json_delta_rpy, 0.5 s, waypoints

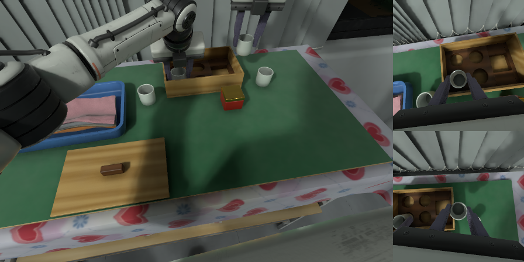R 684 -292 140, 26 -7 -96, -25 -97 0, 49. L 657 -71 70, 44 -2 -90, -5 -100 0, 49. Base. Head -12 53. Camera 142 -16 458, 58 -13 -80, -22 -98 0

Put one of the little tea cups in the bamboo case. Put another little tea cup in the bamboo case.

{"right": {"position": {"x": 0.3, "y": 0.0, "z": -0.2}, "grip": 0.35}, "left": {"position": {"x": -1.4, "y": -0.8, "z": -2.7}, "rotation": {"roll": 0.0, "pitch": 0.1, "yaw": 0.0}, "grip": 0.35}, "base": {"forward": 0.0, "left": -0.1, "turn_left": 0.0}}
